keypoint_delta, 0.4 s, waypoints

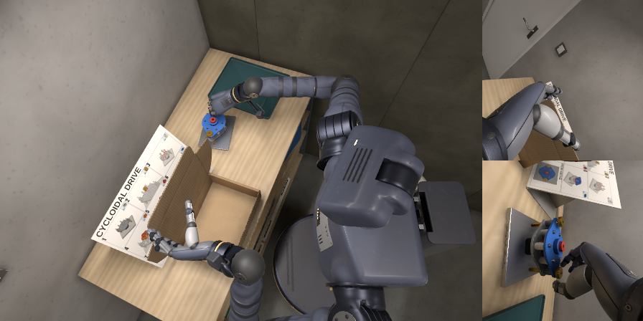R -218 1093 711, -41 77 49, -81 -6 -58, 20, tips 15 23 124, 15 71 126, 6 43 74, -10 40 66, -22 39 59. L -254 750 180, -51 5 86, 82 -27 51, 96, tips 15 12 123, 21 -106 124, 4 -106 125, -13 -107 122, -28 -104 102. Base. Camera 1198, -10 91 40, 99 11 0

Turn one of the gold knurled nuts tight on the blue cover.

R514513496472474515474479499t500500500i500500500m500500500r500500500l500500500 L500500500
